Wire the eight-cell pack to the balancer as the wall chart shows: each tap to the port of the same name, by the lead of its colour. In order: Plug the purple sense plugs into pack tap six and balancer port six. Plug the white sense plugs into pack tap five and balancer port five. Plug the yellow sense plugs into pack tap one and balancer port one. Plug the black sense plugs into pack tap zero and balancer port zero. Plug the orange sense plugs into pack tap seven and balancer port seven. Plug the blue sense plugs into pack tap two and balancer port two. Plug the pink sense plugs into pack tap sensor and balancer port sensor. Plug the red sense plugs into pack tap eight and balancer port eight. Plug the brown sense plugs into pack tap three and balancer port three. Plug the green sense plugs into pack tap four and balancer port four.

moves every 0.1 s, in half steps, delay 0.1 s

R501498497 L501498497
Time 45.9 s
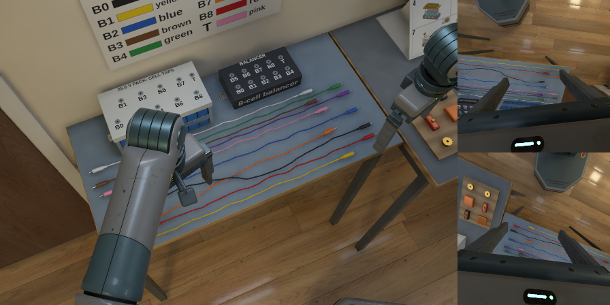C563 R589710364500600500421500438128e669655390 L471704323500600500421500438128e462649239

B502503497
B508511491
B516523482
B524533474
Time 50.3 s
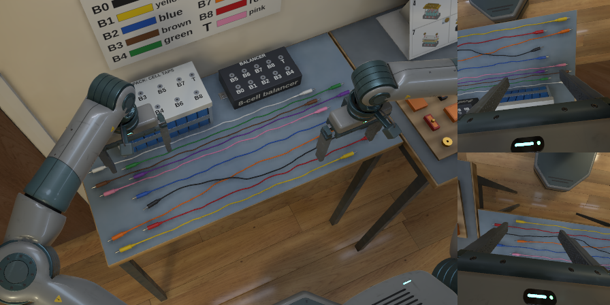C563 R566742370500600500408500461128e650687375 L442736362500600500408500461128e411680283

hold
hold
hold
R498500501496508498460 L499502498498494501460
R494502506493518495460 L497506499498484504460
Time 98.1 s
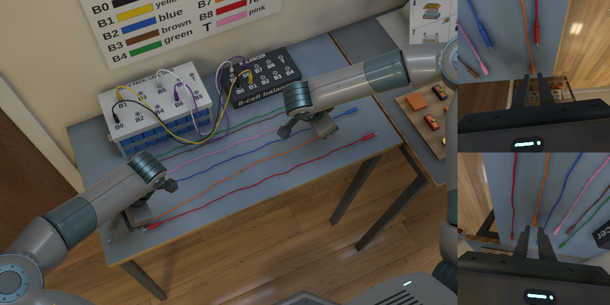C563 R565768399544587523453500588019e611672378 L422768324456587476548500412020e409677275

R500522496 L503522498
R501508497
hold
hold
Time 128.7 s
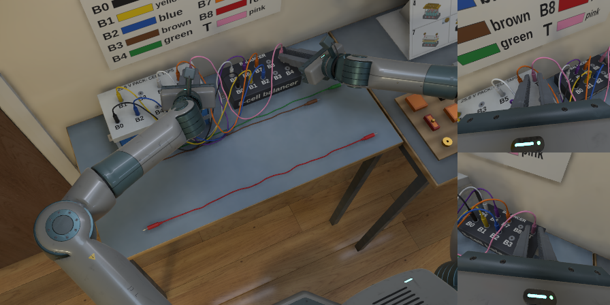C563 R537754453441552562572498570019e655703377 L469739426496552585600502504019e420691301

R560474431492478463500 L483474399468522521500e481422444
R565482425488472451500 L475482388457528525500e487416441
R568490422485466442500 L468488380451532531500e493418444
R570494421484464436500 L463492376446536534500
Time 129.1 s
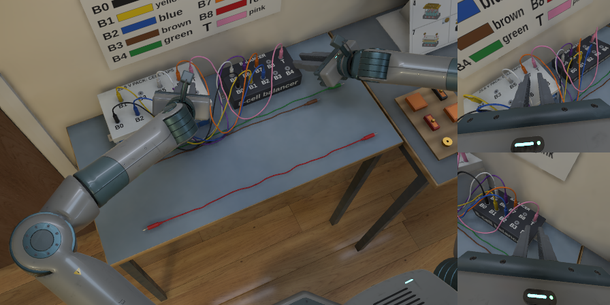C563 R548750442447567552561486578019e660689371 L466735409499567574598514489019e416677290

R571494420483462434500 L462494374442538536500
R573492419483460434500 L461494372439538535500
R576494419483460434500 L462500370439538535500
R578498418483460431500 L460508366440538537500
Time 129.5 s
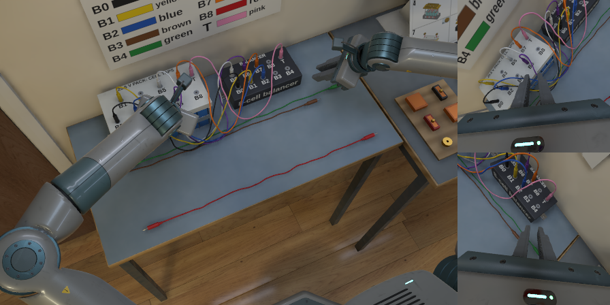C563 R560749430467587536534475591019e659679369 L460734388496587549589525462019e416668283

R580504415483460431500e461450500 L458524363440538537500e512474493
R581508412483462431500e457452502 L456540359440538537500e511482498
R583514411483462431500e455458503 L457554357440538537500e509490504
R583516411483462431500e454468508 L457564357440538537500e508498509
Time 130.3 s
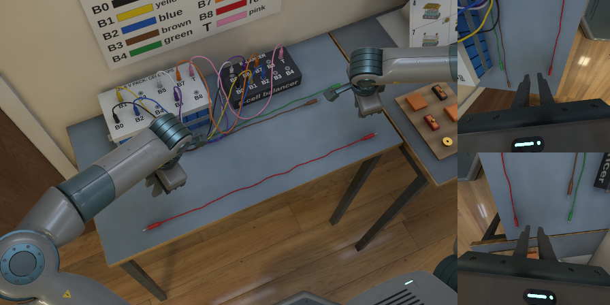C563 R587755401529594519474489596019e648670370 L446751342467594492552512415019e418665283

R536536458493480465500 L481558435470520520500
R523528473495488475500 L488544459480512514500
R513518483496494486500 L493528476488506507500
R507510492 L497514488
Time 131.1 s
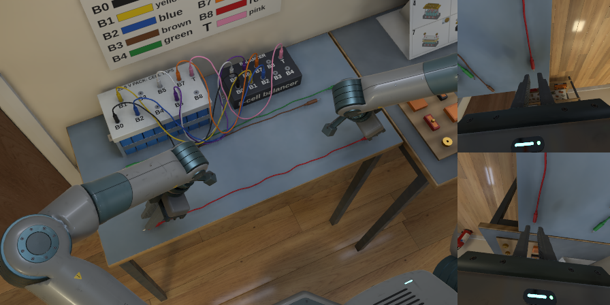C563 R594761395546587519461500592019e642672373 L443762330454587480540500408019e419669288

R496518498 L507518500
R493538495 L513538502
R494552494 L513552502e509526532
R495552496 L508550502
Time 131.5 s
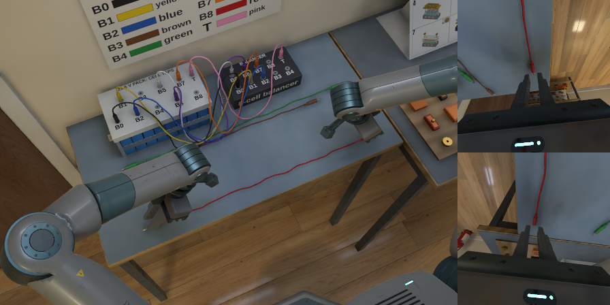C563 R593767394546587519461500592019e640674375 L444767331454586480540500408019e420672291

R499538498 L504536500
R501522497 L502520499
hold
hold
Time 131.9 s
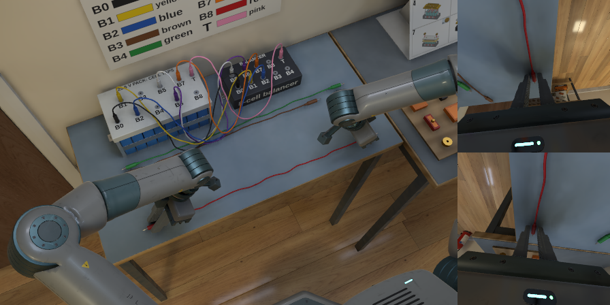C563 R593772394546587519461500592019e639677376 L445772331454586480540500408019e420674293

L501500497
R499500498500500500481 L501500497500500500481
hold
hold
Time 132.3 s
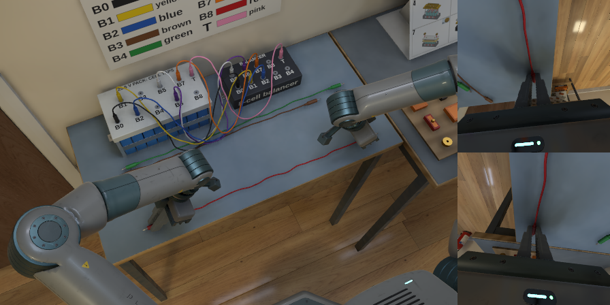C563 R593772394546587519461500592009e639677377 L445772331454586480540500408009e420674293

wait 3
R499488498500502504500 L502490499503498498500
R496476498503504510500 L505476501509494495500
R487456501504510519500e533480481 L510454510516488488500
R476440507507516528500e541476474 L516432521525484483500
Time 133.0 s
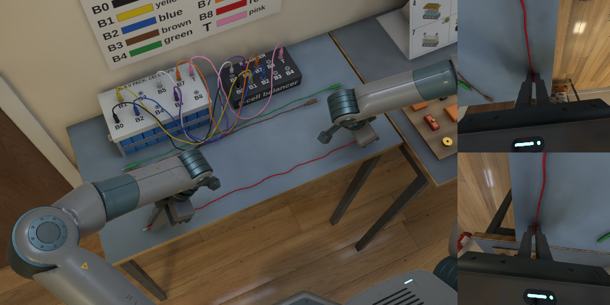C563 R592770394544588519463498593009e642676375 L445770331456588481542502409009e419672290

R458424524510524541500e550478471 L522408543535476477500
R442418540513530550500e553486472 L528392565542470473500
R427414561512534558500e546494476 L535380588549466469500
R416414574514536561500e536498482 L538374605553464467500
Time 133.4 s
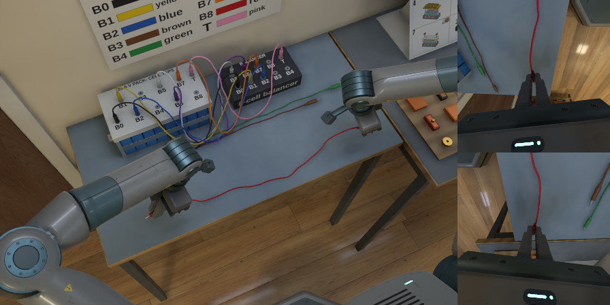C563 R585758399524595519479486597009e650672370 L449754340470595495556514418009e416666280

R409414582514536564500e528504488 L538370614556464465500
R407412586516538564500e519506493 L538370619558464464500
R405418587517538566500e515514498 L539378620558462464500
R401428589517538566500e509520504 L539392623558462464500
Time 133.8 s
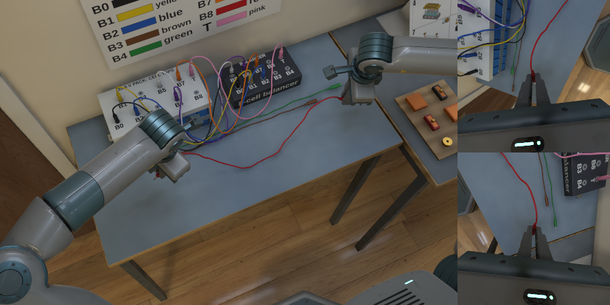C563 R569743413493597524508476597009e654673368 L456733360487597522575524439009e415662275

R398446591517538566500e500526512 L541416627560462463500
R395462595517538569500e494534517 L544442632560462463500
R390480598517538569500e484542525 L544468636560462463500
R388490599517538569500e474548531 L546486640560462463500
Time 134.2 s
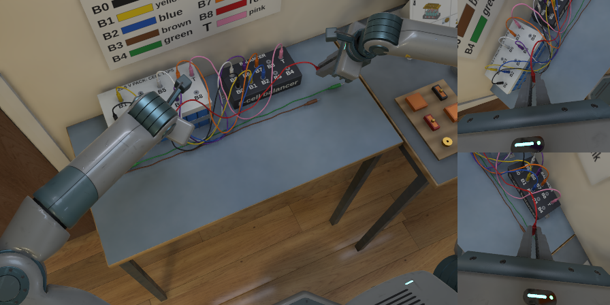C563 R551734429464585537539477589009e654677371 L462719382497585552592523467009e416663277

R389498596518538568500 L547498637560462463500
R393504591516536564500 L544506629558464464500
R408514576514530557500 L540516609550470471500
R426530559513524546500 L534530587542476476500
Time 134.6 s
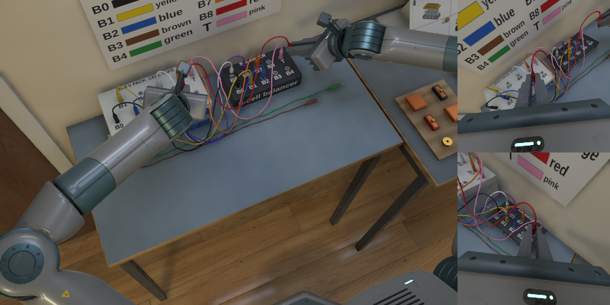C563 R533734446445564554564490576009e647687377 L469718406498564577599509495009e418670288

R450548538509518532500e469576530 L523548556528484484500e507572556
R470562520507510519500e478570522 L514562531517490490500e501566541
R485566506e486558515 L505566513e497556527
R495562499e492550509 L502564503e495550519
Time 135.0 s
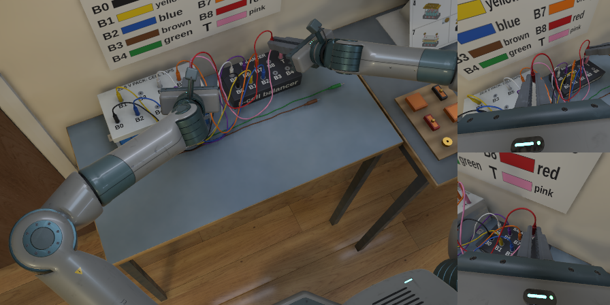C563 R525742453441551563573500569009e644698381 L472727416495551586600500506009e419681296

R498550497e492536507 L502550499e496538514
R501536497 L501534497e495528507
L501518497e499516505
Le500508504
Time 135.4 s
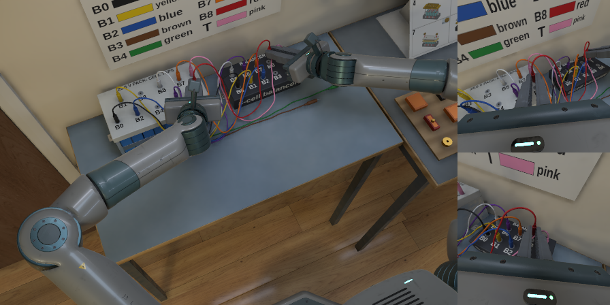C563 R524751453441550563573500569009e643703381 L473735416495550586600500506009e418686297

hold
hold
R499500498
hold
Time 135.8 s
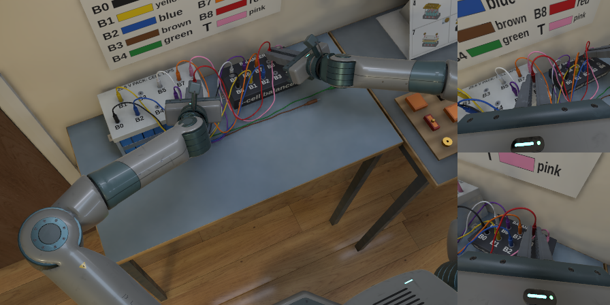C563 R524751453441550563573500569009e643703381 L473736416495550586600500506009e418686297

hold
hold
hold
R500506496 L500506496
R500514496 L499514494
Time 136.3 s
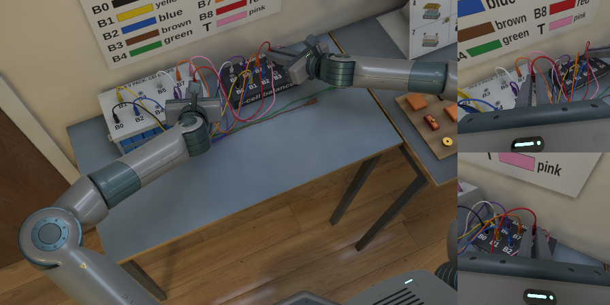C563 R524752453441550563573500569009e643703381 L473736416495550586600500506009e418686297

R500520496 L497522495
R501524497 L498524497
R499528498499500498500 L499528498497500499500
R499534498496500498500 L499532498e503514510
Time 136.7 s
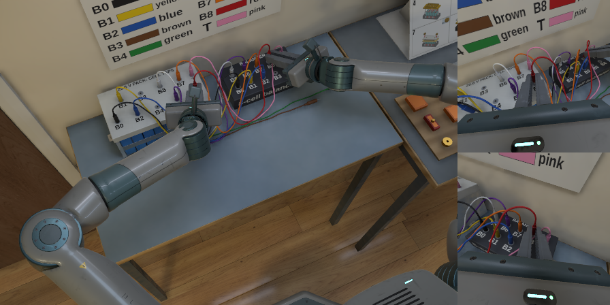C563 R524755453441550563573500569009e643707382 L473740416495550586600500506009e417690298

R499538498495500496500 L499538498496500500500
R499540498493500495500 L500540500493500500500
R499540498493500495500 L500538500
L500532500
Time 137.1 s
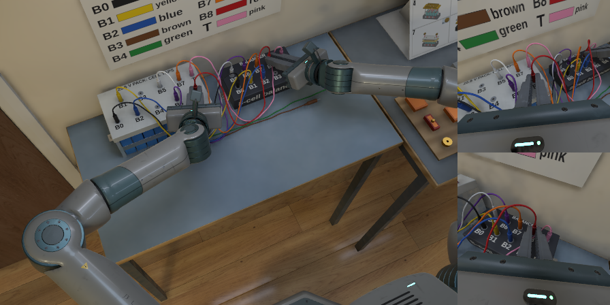C563 R524757453441550563573499569009e643708382 L473742416495550587600500506009e418691299

hold
hold
R499514498496500498500 L499514498495500499500
R498498497497500499500e497486499 L499498498497500499500
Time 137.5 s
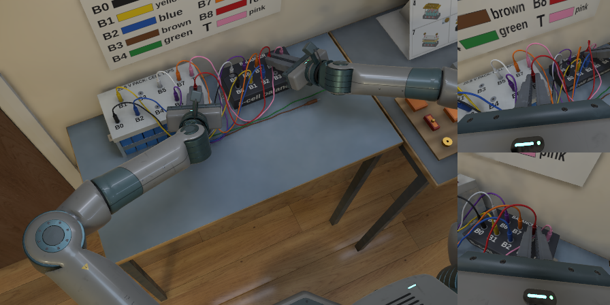C563 R524757453441550564573500568009e643709382 L473742416495549587600500506009e418692299

R498494497 L499494498
hold
R498492497500500500500 L500494496500500500500
Le501492502
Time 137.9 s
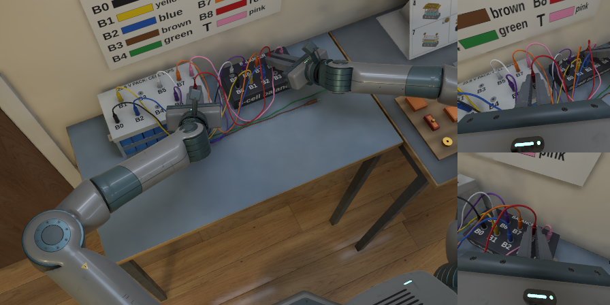C563 R524757453441551563573500568009e643707382 L473742416495551586600500506009e418691298

hold
hold
hold
R498494497501500502510 L500494496501500502510
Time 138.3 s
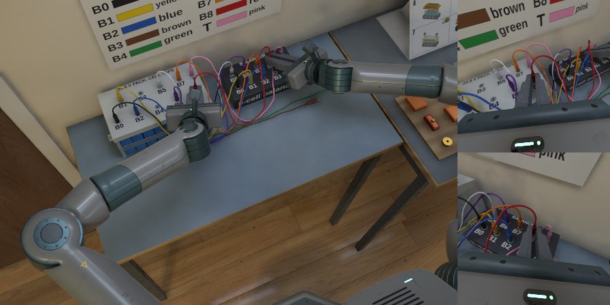C563 R524757453441551563573500568009e643706382 L473742416495551586600500506009e418690298

hold
hold
R502502499
R505498497 L500498496
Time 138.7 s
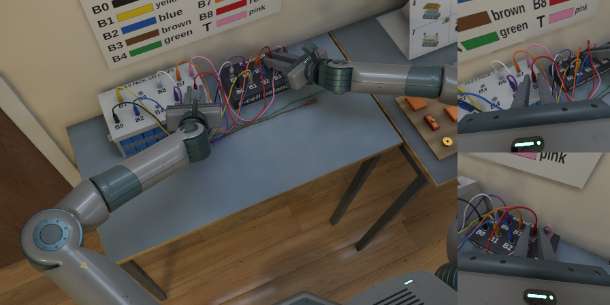C563 R524756453441550563573500568019e643707382 L472741416495550586600500506019e418689298

R510492490501498497500 L499492487500502500500
R519484477499496494500 L497484471497504502500
R528478465497492488500 L492480454491508505500
R537478456494486478500 L479480440481514511500
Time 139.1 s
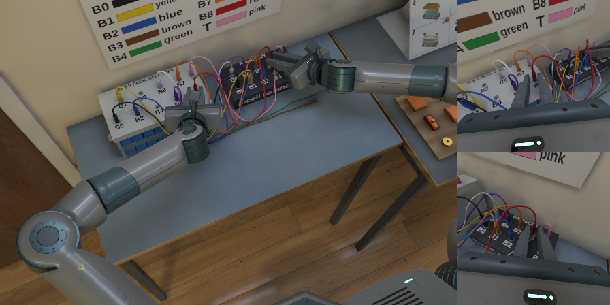C563 R527755450441552562572498570019e646704380 L472739412496552585600502504019e416687295

R542480448492480466500 L464482429472520516500e484428440
R546488444489474453500 L445490421462526522500
R547496441487468441500 L429498416455532526500
R547502441485462435500 L417504416449536527500
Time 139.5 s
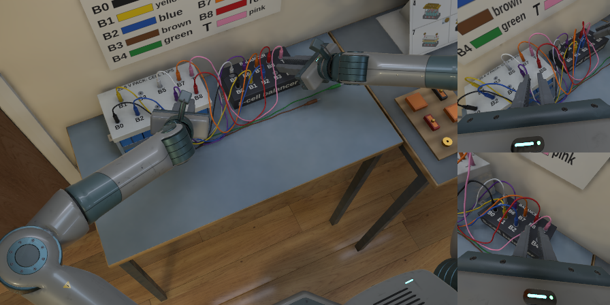C563 R535753441448569551559486579019e648689377 L464738399500568574598513488019e413675283

R548502443483460431500 L411506417447538528500
R548504443483460431500 L411508417445540529500
R549504444483460431500 L410512416444540530500
R547506450482460429500 L408518417444540530500
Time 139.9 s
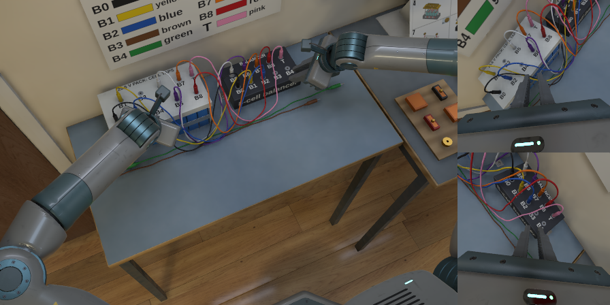C563 R543754432470589535531474592019e641678376 L448739386501587549590521462019e412669276

R545508458482460429500 L401528421444540530500e508500514
R539510468482460429500 L394540425445540532500e511506526
R535512477483460431500 L387552431445540532500e514512536
R531514482483462431500 L384562435445540532500e515520547
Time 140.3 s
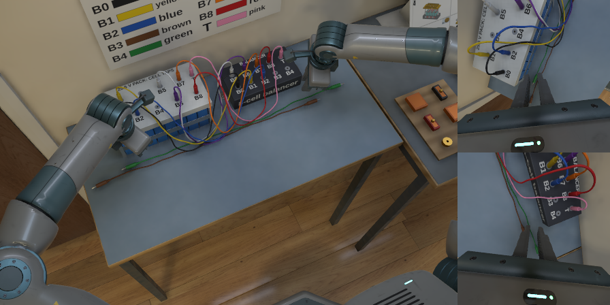C563 R550755427502597522497478597019e626672378 L431745373493598520574519435019e412670278

R530516485483462431500 L384566440445540532500e518526552
R528518488486464436500 L394564444448536530500
R525520490489468444500 L409560453456532528500e510544550
R519518493491474457500 L429550465465526523500e505548541
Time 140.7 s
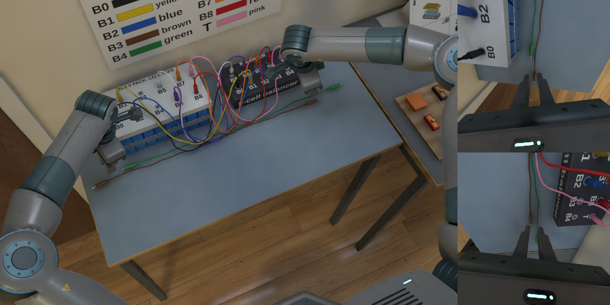C563 R555759425534592518470492595019e607672379 L412756363478597493555506417019e414674285

R513518495494482469500 L454538476475518517500e504542535
R508512498496490481500 L473524485484510512500e506528527
R505506497498496489500 L489512493e506516518
L497504495498502504500e504506511
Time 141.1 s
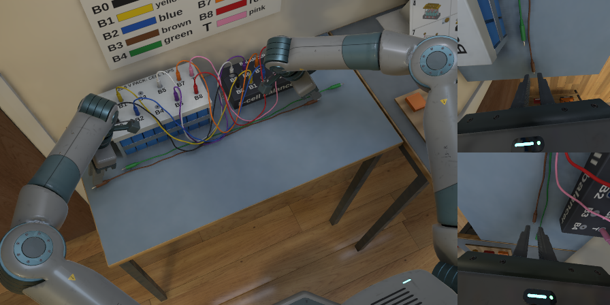C563 R556761424546587519462500592019e600674379 L406762360471594484548500412019e414680288

hold
hold
hold
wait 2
R503500498 L504496500
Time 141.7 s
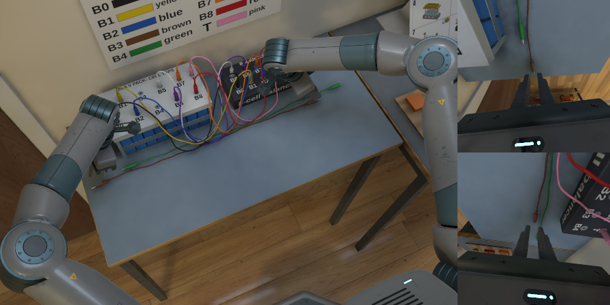C563 R556761424547586519462500592019e599674379 L405762360470594484548500412019e414679288

R504500500
hold
hold
hold
hold
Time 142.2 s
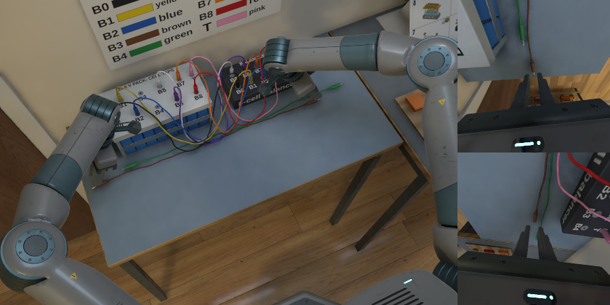C563 R557762425546586519462500592019e599674379 L406762360470594484548500412019e414679289

R497518495 L507518500
R494538494e495542515 L511538503
R493552495e494552517 L509552504
R496552498 L505552501
R499536498 L504538500
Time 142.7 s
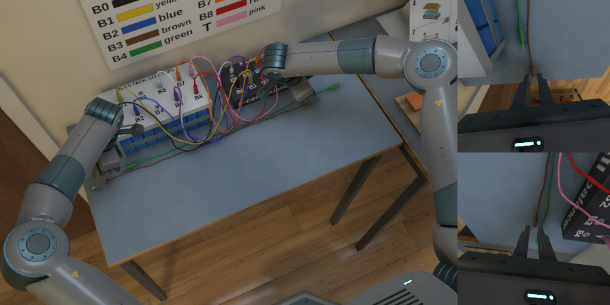C563 R556768424547587519462500592019e599680381 L407768361470594484548500412019e414683291

R500520496 L503520498
hold
R501502497
hold
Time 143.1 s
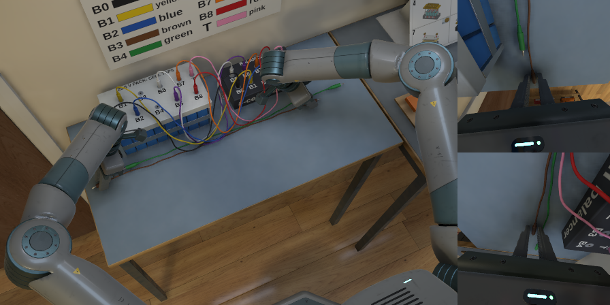C563 R555772424547586519462500592019e598682382 L407772361470594484548500412019e414684291

R502500499500498500481 L502498499500500500481
R502498499
hold
hold
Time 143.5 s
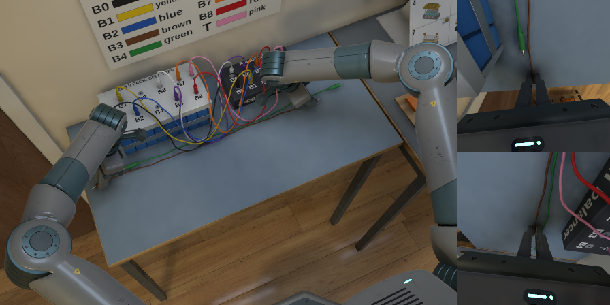C563 R555772424546586519461500592009e598682382 L407773361470594484548500412009e414684291

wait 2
R501488495500502504500 L504488495504498500500
R501478490503506510500 L509476492510494497500
R498460485506510518500 L517456493519486496500
R498444480506516527500 L526436492527478494500
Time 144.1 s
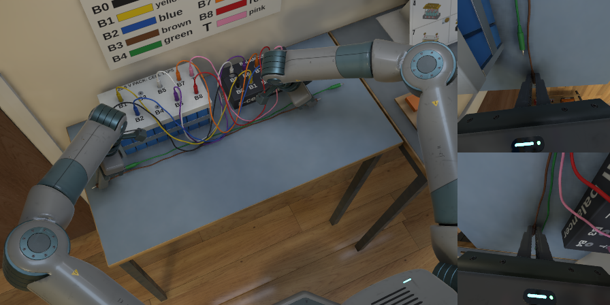C563 R555770423544588519463498593009e602680381 L408771361471595486550503413009e413682287

R494430482508522537500 L536414495539470491500
R492422486508526546500 L544400500547462489500e476456422
R488420491511530551500 L551390508554458485500
R485422495511532556500 L555384515558454485500
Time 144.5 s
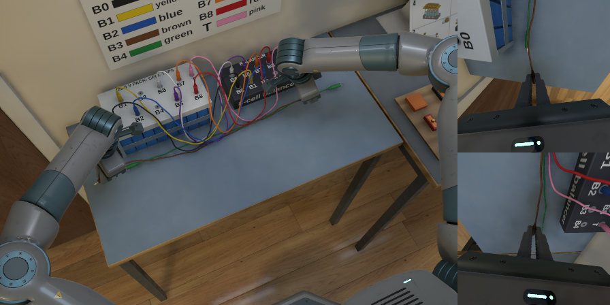C563 R554759421526595519477487596009e617673379 L414756360476597504565519426009e408675274

R484422500512534558500e600482477 L557382518560454484500
R482424506513534559500 L556382521561452486500
R482424506513534559500 L555382524561452486500
R482426508513534559500 L552388530563452485500e501470458
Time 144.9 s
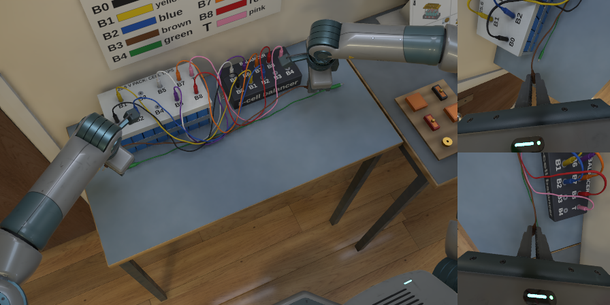C563 R551746421497597524503476597009e634671375 L423737364479592532584534457009e406670262

R477436516513534559500 L545402546563452485500
R471448526513534559500 L538422566563452485500
R465468539513534559500 L531448593563452485500
R459482549513534559500 L525470615563452485500
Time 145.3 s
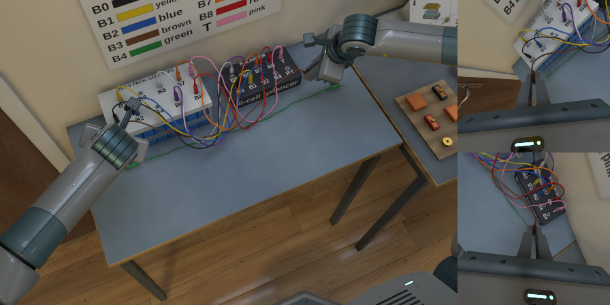C563 R546735424471589534531475592009e648674372 L430721373472578557593536497009e408666261

R456494555513534559500e533546504 L519488630563454485500
R455496558513534559500e523548508 L516494636564454486500
R456498555513532559500e516554512 L515498634564454486500
R457502553514530557500e507562517 L514502628560456488500
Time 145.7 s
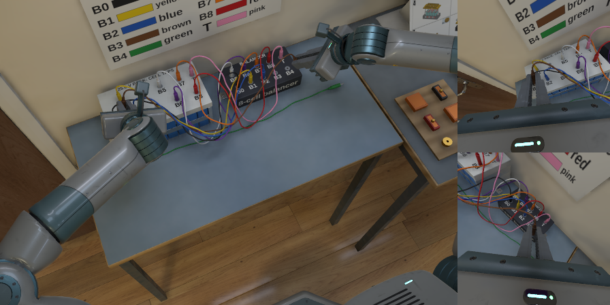C563 R539734434451572549557484581009e652682373 L433719395460557572591523534009e413670280

R463514544512526549500 L512514609552460491500
R472526535511522540500 L509528587543468491500
R481544523506514527500 L505546557531478494500e535558577
R488556511505508516500 L502560531519488496500
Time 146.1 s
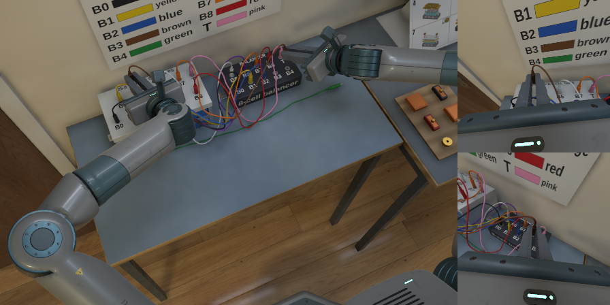C563 R533738442442554561571497570009e653693376 L434722414446538575582504557009e421680298

R493562504502504508500 L499564510509494499500
R497560499 L498562501
R499548498e497532506 L499548498
R501534497e496522505 L499534498
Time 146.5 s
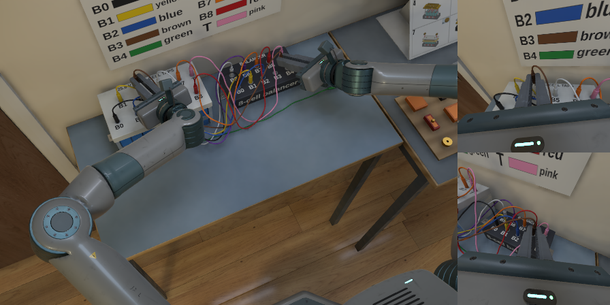C563 R531748443441551563573500569009e653702378 L435732417443534575580500561009e422687302

R501518497e493510504 L498518497
hold
hold
hold
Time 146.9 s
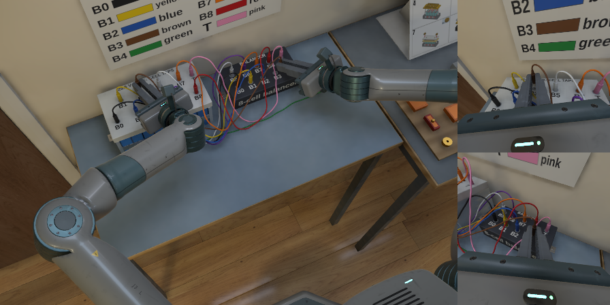C563 R532752443441551563573500569009e652703378 L435736417443534575580500561009e422688302

hold
hold
hold
R498496497 L498498497
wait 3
R496504498
R492510498
